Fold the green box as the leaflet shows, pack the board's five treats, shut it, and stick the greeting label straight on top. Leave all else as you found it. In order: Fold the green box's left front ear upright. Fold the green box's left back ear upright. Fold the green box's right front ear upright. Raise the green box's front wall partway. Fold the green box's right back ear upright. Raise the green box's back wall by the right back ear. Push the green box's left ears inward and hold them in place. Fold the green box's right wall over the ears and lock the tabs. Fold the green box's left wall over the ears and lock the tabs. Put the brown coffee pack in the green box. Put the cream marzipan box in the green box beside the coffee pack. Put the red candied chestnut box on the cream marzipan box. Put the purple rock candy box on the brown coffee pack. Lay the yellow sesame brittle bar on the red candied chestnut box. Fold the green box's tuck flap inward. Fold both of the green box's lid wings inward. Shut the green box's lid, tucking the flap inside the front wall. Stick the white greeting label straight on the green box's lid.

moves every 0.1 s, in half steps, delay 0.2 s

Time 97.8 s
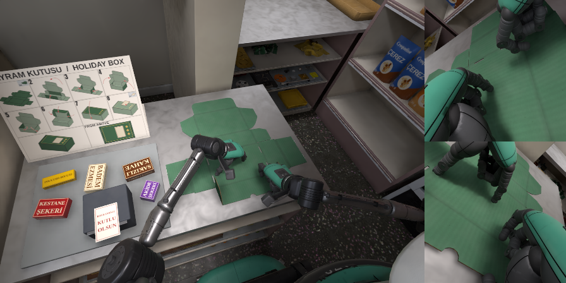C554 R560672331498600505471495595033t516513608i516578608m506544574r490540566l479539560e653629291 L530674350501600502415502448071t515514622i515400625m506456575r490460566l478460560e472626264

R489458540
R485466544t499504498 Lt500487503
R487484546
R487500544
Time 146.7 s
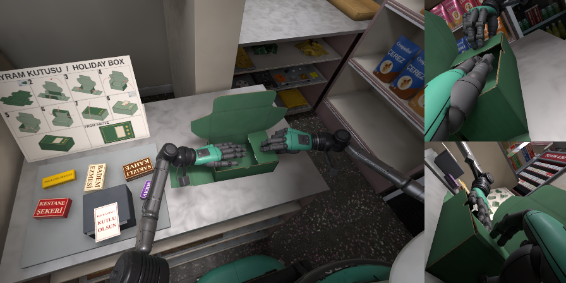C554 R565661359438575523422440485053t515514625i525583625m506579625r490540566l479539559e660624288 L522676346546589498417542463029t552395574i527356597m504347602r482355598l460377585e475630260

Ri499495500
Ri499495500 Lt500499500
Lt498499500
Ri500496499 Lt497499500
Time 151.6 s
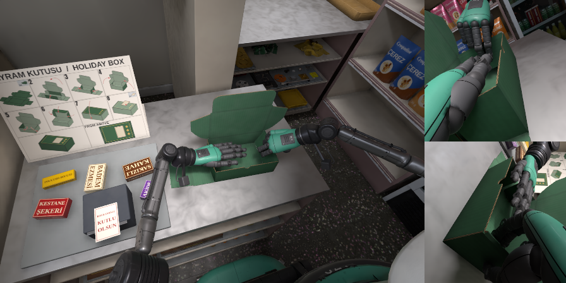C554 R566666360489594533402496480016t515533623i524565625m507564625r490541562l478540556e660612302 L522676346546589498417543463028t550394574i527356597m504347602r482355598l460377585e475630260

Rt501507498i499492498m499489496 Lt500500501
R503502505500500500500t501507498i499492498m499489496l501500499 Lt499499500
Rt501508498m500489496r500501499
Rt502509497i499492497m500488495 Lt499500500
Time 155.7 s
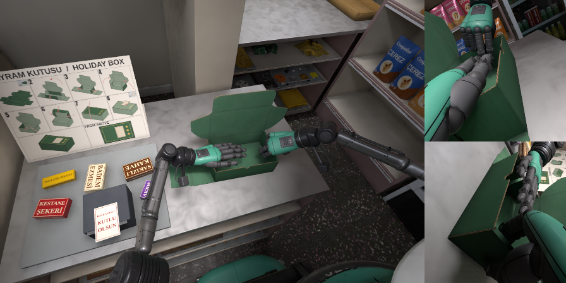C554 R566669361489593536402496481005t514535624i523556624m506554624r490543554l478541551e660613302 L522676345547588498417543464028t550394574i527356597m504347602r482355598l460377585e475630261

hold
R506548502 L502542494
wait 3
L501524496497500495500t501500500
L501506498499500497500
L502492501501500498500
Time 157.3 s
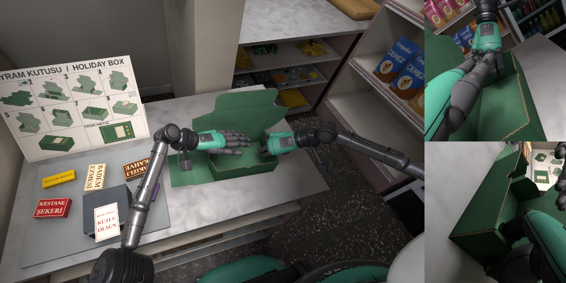C554 R566669361489593536402496481006t514534624i523556624m506553624r490543553l478541551e660613301 L519655347528596500410527466029t555396575i527356597m504347602r482355598l460377585e468625261

L494486511
L498504506
hold
hold
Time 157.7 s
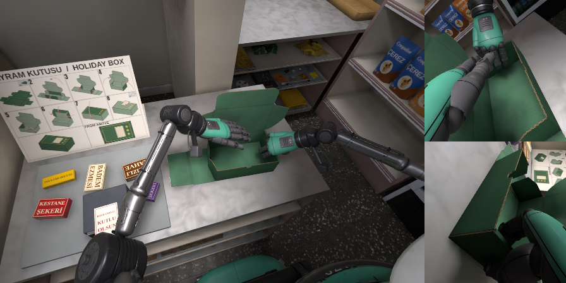C554 R567670361489593536402496481005t515534624i523556624m506553624r490542552l478541551e660613301 L517647349508600503406509468030t556396574i527356597m504347602r482355598l460377585e465617266

hold
L501506509
L501508511
L501508511
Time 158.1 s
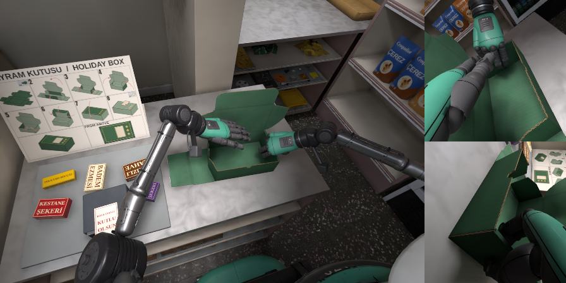C554 R566670361489593536402496481006t515534624i523556624m506553624r490542552l478541551e660613301 L517648350508600503406509468030t556396574i527356597m504347602r482355598l460377585e465617266

hold
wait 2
Lt502502501i499501502
Lt515514509i496509510m500517514r500504504
Lt522542527i492519518m499565523r502545523l502519514
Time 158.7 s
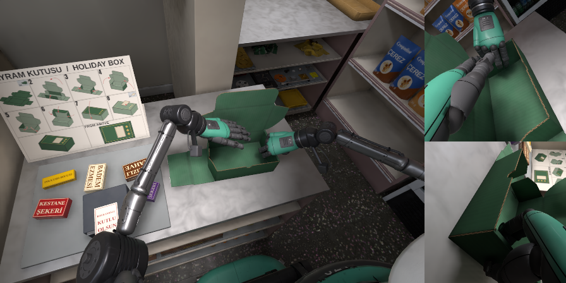C554 R566670361489593536402496481006t515534624i523556624m506553624r490542552l478541551e660613301 L517648350509600503406509468030t556396574i527356597m504347602r482355598l460377585e466618267

Lt506571542i491527520m501600495r505590507l510560516
L499506508t466590542i493526516m502587459r507594469l518580488
Lt445577525i496520510r506557449l515562461
Lt454544508r503517461l513524460
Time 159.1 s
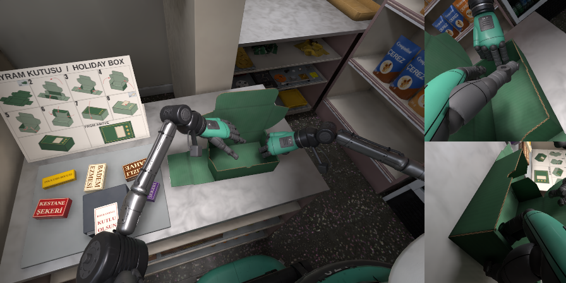C554 R566670361489593536402496481006t515534624i523556624m506553624r490542552l478541551e660613301 L517648350509600503406509468026t573447608i518381618m505433616r485425617l466418604e466618267

Lt477523498m501502493l505502482
Lt489510497m501500495r500501495l502500495
L509506509497500501500t493497499i500504501l500500498
L529514514496500507500t495488501i500510502l500500498
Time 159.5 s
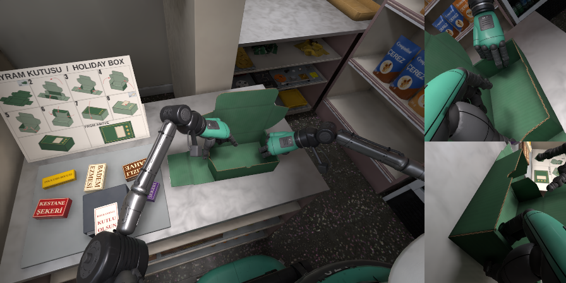C554 R566670361489593536402496481006t515534624i523556624m506553624r490542552l478541551e660613301 L517648350509600503406509468066t522507625i515395624m506457578r490459568l478461562e466618267

L546520520494502511500t498486499i500511501r500500499
L552522522496502511500t499488494i499513496
L546530520497502509500t500495498i500510494
L533546515497500508500t500497495i500505495e522500516
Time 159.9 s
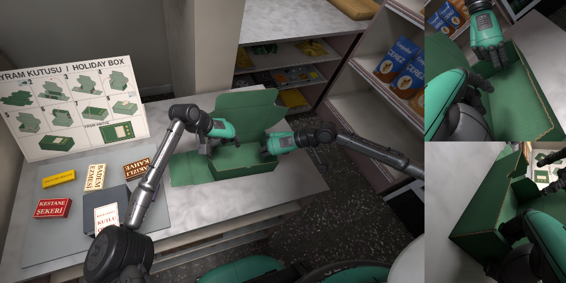C554 R566670361489593536402496481006t515534624i523556624m506553624r490542552l478541551e660613301 L523651352504600501405504468052t515498624i515406626m507456574r490460566l479461560e471617272

L520560511t500496500i500504499l500500499
L508568509499500502500t503499498i500500499
L502570507t501501499
L498562506t498501499
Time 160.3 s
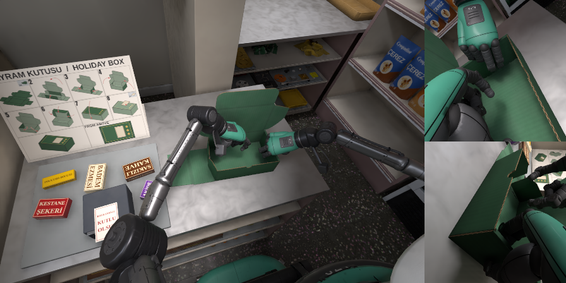C554 R566670361489593536402496481006t515534624i523556624m506553624r490542552l478541551e660613301 L529660354499600499405499469041t515492620i515415620m507456574r490460566l479461559e475618274

L498550506t498501499
L501538504l500500501
L500524506
L500514506
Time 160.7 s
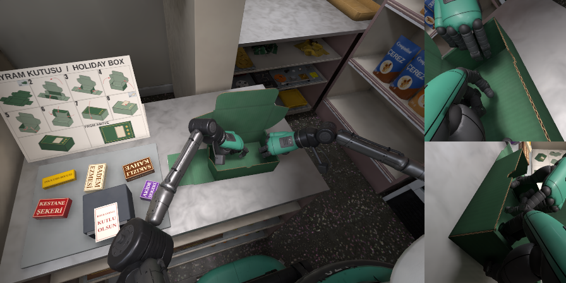C554 R566670361489593536402496481006t515534624i523556624m506553624r490542552l478541551e660613301 L529670354499600499405499469043t515493619i515414619m507456574r490460566l478461559e477621273

hold
Lt499500500
hold
R504534499492500497500t502512496i499497499m500497498r500500506l501500502
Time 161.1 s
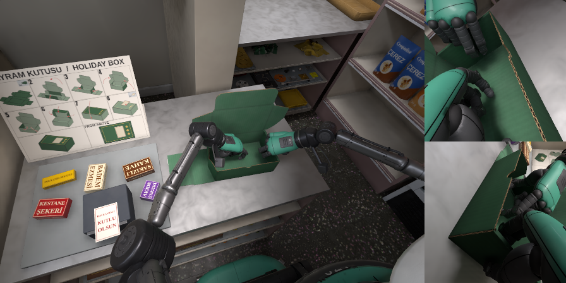C554 R566670361490593536402496481006t515534624i523556624m506553624r490542552l478541551e660613301 L529673354499600500405499469043t515493618i515414619m507456574r490460566l478461560e478621273

R501514503496500499500t503522492i499492497m500492496 L500502506
R499502504500500500500t504528487i498489495m500489493r500500505l500500501
R497502503i499492496r500500503l500500499
R497502501t503527488i498491496m498486493
Rr500500501
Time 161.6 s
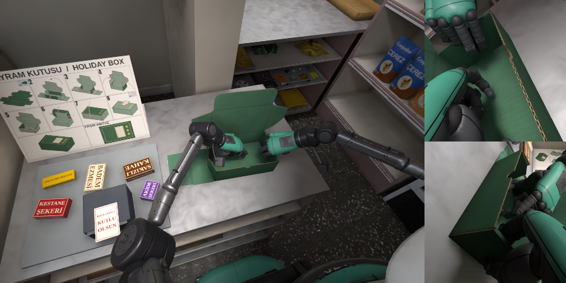C554 R566669361490592537402497481001t515537623i523553623m507553624r490543555l478541553e660613301 L529673354499600499405499469043t515493618i515414619m507456574r490460566l478461560e477622273

R503502499 L503500499
R506502502 L506502500
R509502503 L510502501
R511502504 L511502504
